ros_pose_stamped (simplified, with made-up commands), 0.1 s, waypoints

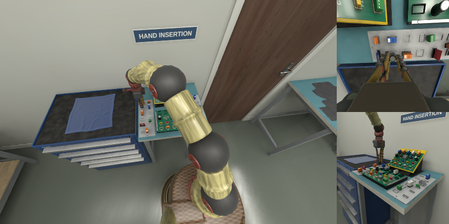R 632 350 57, 0 1 -100, -100 -6 0, 20. Camera 51 192 820, 55 -5 -84, -8 -100 0
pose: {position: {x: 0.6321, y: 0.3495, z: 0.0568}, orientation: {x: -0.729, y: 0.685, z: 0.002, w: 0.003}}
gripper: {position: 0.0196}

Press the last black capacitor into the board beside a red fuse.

pose: {position: {x: 0.5933, y: 0.2260, z: 0.0981}, orientation: {x: -0.729, y: 0.685, z: 0.000, w: 0.002}}
gripper: {position: 0.0107}
